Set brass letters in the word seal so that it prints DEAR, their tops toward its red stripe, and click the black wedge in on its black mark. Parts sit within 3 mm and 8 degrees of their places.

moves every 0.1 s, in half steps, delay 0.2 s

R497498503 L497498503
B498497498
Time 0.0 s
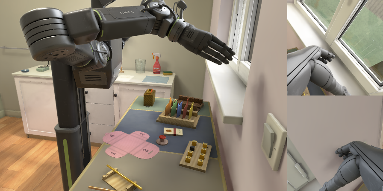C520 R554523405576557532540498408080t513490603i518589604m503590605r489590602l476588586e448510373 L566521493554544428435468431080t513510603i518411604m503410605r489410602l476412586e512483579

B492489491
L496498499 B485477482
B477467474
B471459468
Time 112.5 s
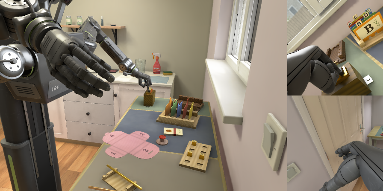C520 R485523339581557511515498401080t513490603i518589604m503590605r489590602l476588586e375511334 L509604568526596489406528519000t518463568i514458605m505464563r491466556l481467550e426515578

L458422467i500499500
L429428446
L412438431i499497501
L407446428i499496501
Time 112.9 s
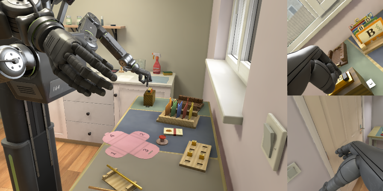C520 R486523340581557511515498401080t513490603i518589604m503590605r489590602l476588586e375510334 L506594566525596490406527519000t518463567i515463603m505464563r491466556l481467550e420505574

L421456438
L437468450498502501500i500499500e464446457
L450476459496504501500i500499501e524414455
L460480464e612370441
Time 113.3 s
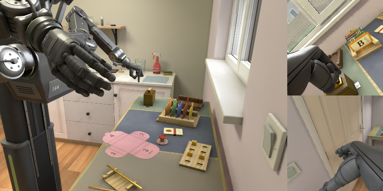C520 R485523340581557511515498401080t513490603i518589604m503590605r489590602l476588586e375510334 L493586555526596490406527519000t518463567i515461604m505464563r491466556l481467550e406499566

L469482474498500501500e696354422
L475488480502498499500e758378407
L479494486e759430409
L485498492e688476437
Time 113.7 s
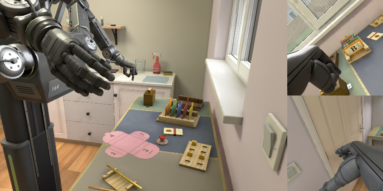C520 R485523340581557511515498401080t513490603i518589604m503590605r489590602l476588586e375510334 L486582549525596488406527520000t518463567i515460604m505464563r491466556l481467550e430477555

Le603498467
hold
hold
hold
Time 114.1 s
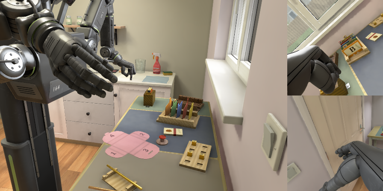C520 R486523339581557511515498401080t513490603i518589604m503590605r489590602l476588586e375510334 L484581547525596490406527520000t518463567i515460604m505464563r491466556l481467550e452474548

hold
hold
hold
Li500499501
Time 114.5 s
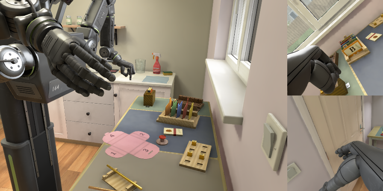C520 R485523340581557511515498401080t513490603i518589604m503590605r489590602l476588586e375510334 L484581547526596489406527520000t518463567i515460604m505464563r491466556l481467550e453474547

Lt499500510i499490503m500500505r500501501
Lt498510528i499473504m499494522r500502514l501502507
Lt496533536i501460501m499473538r499485538l500497527
Lt496543525i503463497m498453535r498456544l497473540
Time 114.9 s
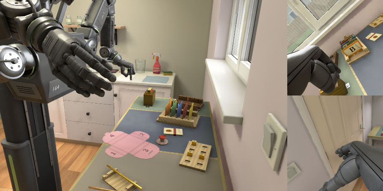C520 R485523340581557511515498401080t513490603i518589604m503590605r489590602l476588586e375510334 L484581547525596489406527520000t517464579i514449607m505464571r491468560l481468552e453474547

Lt497537508i504476496m499458518r498444528l496445527
Lt499520498m501473504r500463508l497453509
Lm501487499r500484499
Lr500493499l499491496
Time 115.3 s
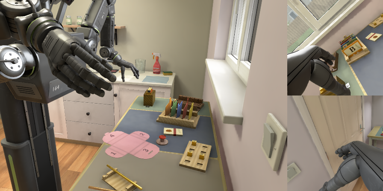C520 R485523339581557511515498401080t513490603i518589604m503590605r489590602l476588586e375510334 L484581547525596489406527520079t513507604i517413605m503417606r489417603l478423590e453474547

hold
Lt500501500
hold
hold
hold
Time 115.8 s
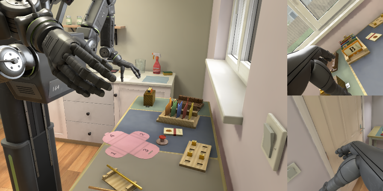C520 R485523340581557511515498401080t513490603i518589604m503590605r489590602l476588586e375511334 L484581547525596489406527520080t513511603i518412605m504410605r490410602l477414587e453474547

hold
hold
hold
hold
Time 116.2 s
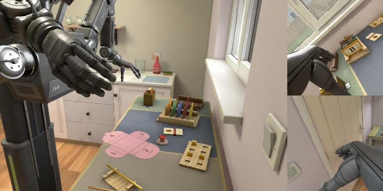C520 R485523340581557511515498401080t513490603i518589604m503590605r489590602l476588586e375511334 L484581547525596489406527520080t513511603i518412605m504410605r490410602l477414586e453474547

hold
hold
hold
hold
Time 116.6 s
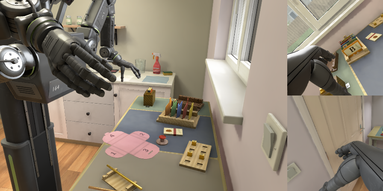C520 R485523340581557511515498401080t513490603i518589604m503590605r489590602l476588586e375511334 L484581547525596489406527520080t513511603i518412605m504410605r490410602l477414586e453474547

done
